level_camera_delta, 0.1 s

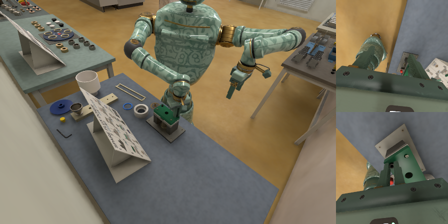R 93 651 601, 0 100 0, -91 0 -42, 11. L 343 465 590, 0 100 0, -70 0 -71, 81. Base. Camera 792, 5 73 69, 100 -7 0

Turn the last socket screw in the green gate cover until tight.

R500500500500558500489 L500500500
